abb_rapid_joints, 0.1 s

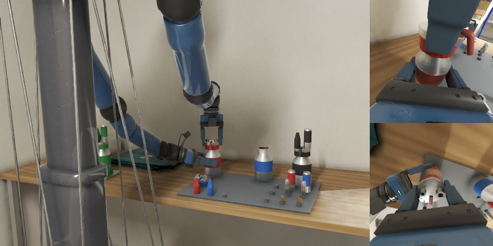R joints -19 40 52 0 -92 167, 631 -22 995, 1 0 -100, 53 -85 0, 62. L joints -9 24 32 104 -44 56, 632 -23 915, 58 -77 -26, -80 -60 -1, 71. Torso joints 830. Base. Camera -774 -730 1338, 85 51 -16, 51 -86 -3
T_ROB_R: MoveAbsJ [-19.4,40.4,52.0,-0.1,-91.9,167.2], vmax, fine, tool0;
T_ROB_R: g_MoveTo 62.2;
T_ROB_L: MoveAbsJ [-8.9,24.3,32.1,104.1,-44.1,56.3], vmax, fine, tool0;
T_ROB_L: g_MoveTo 70.8;
Set_torso [830.4];
Set_base [0.0,0.0,0.0];

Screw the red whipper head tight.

T_ROB_R: MoveAbsJ [-19.4,40.2,52.5,-0.1,-92.2,167.1], vmax, fine, tool0;
T_ROB_R: g_MoveTo 78.2;
T_ROB_L: MoveAbsJ [-8.9,24.4,32.1,103.8,-43.8,57.0], vmax, fine, tool0;
T_ROB_L: g_MoveTo 59.8;
